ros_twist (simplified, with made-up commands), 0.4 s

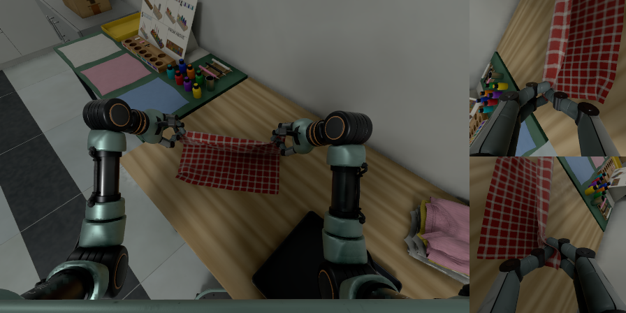R 551 -129 942, 49 43 -76, 85 -2 53, 0, tips 0 1 141, 12 6 147, -12 4 145. L 583 171 943, 48 -41 -78, -84 3 -54, 0, tips 0 4 143, 12 -4 145, -12 -5 145. Base. Head 0 54. Camera 126 0 1457, 58 0 -81, 0 -100 0

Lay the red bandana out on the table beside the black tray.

right_twist: {linear: {x: -0.065, y: 0.010, z: -0.049}, angular: {x: 0.04, y: -0.11, z: -0.04}}
right_gripper: {position: 0.000}
right_thumb: {thumb_x: 0.000, thumb_y: 0.000, thumb_z: 0.000}
right_index: {index_x: 0.000, index_y: 0.000, index_z: 0.000}
right_middle: {middle_x: 0.000, middle_y: 0.000, middle_z: 0.000}
left_twist: {linear: {x: -0.066, y: 0.009, z: -0.047}, angular: {x: 0.00, y: -0.12, z: -0.03}}
left_gripper: {position: 0.000}
left_thumb: {thumb_x: 0.000, thumb_y: 0.000, thumb_z: 0.000}
left_index: {index_x: 0.000, index_y: 0.000, index_z: 0.000}
left_middle: {middle_x: 0.000, middle_y: 0.000, middle_z: 0.000}
cmd_vel: {linear: {x: 0.000, y: 0.000}, angular: {z: 0.000}}
head: {pan: 0.00, tilt: 0.00}
